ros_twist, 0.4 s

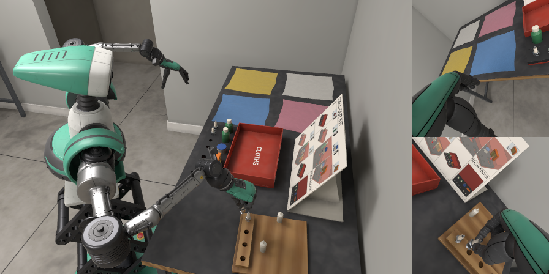R 458 -391 126, 0 0 -100, 97 -25 0, 0, tips 15 39 124, 16 57 125, 7 45 63, -10 42 56, -22 42 51. L 419 357 190, 0 0 -100, -100 1 0, 96, tips 15 12 123, 21 -106 124, 4 -106 125, -13 -107 122, -28 -104 102. Base. Camera 174 -1024 975, 21 75 -63, 95 -31 -5

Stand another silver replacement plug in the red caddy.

right_twist: {linear: {x: -0.009, y: 0.213, z: 0.015}, angular: {x: 0.01, y: 0.01, z: 0.21}}
right_gripper: {position: 0.000}
right_thumb: {thumb_x: 0.000, thumb_y: 0.000, thumb_z: 0.000}
right_index: {index_x: 0.000, index_y: 0.000, index_z: 0.000}
right_middle: {middle_x: 0.000, middle_y: 0.000, middle_z: 0.000}
right_ring: {ring_x: 0.000, ring_y: 0.000, ring_z: 0.000}
right_little: {little_x: 0.000, little_y: 0.000, little_z: 0.000}
left_twist: {linear: {x: 0.000, y: 0.000, z: 0.000}, angular: {x: 0.00, y: 0.00, z: 0.00}}
left_gripper: {position: 0.096}
left_thumb: {thumb_x: 0.000, thumb_y: 0.000, thumb_z: 0.000}
left_index: {index_x: 0.000, index_y: 0.000, index_z: 0.000}
left_middle: {middle_x: 0.000, middle_y: 0.000, middle_z: 0.000}
left_ring: {ring_x: 0.000, ring_y: 0.000, ring_z: 0.000}
left_little: {little_x: 0.000, little_y: 0.000, little_z: 0.000}
cmd_vel: {linear: {x: 0.000, y: 0.000}, angular: {z: 0.000}}
